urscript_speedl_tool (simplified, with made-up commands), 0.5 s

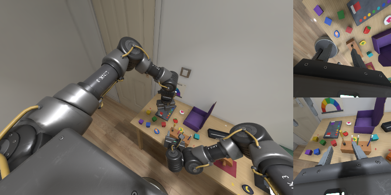R 184 636 293, 27 50 82, 95 0 -31, 60. L 123 572 424, 0 100 0, 99 0 16, 60. Base. Camera 828, 0 70 71, 100 0 0

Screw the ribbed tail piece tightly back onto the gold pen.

halt
